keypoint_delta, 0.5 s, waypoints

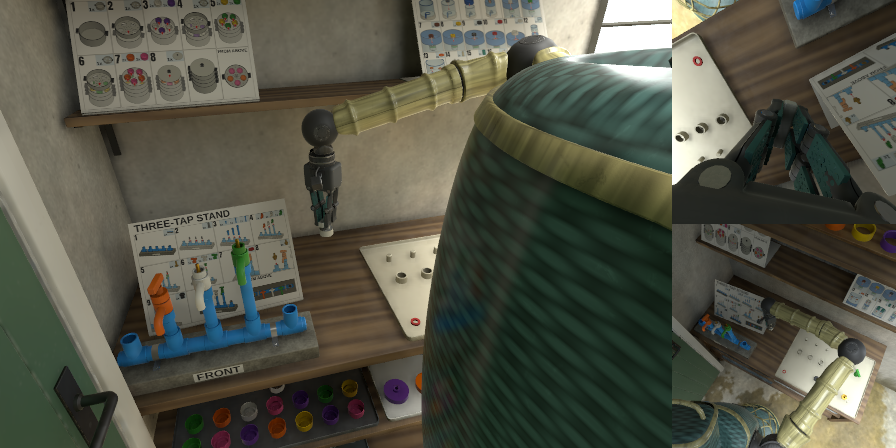R -44 453 862, 0 100 0, -89 0 45, 14. Base. Camera 722, -2 48 88, 100 4 0

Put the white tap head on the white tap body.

R342430397489501512510501487 B500500500
